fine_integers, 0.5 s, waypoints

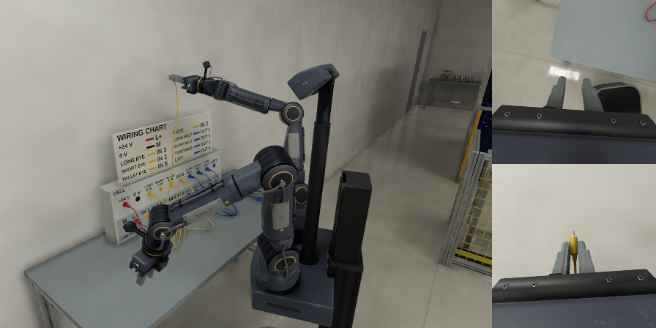R 621 -238 734, 98 -6 18, -6 -100 0, 12. L 407 408 254, 36 -7 -93, -20 -98 0, 26. Base. Camera -49 1029 890, 24 -90 -37, -96 -27 2
62102,-23845,73438,19851,-625,23711,1160,40731,40794,25420,30327,-3138,5857,2559,0,0,0

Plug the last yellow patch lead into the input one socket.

62125,-23711,73457,19844,-601,23701,0,40740,40876,25381,30326,-3127,5853,2559,0,0,0
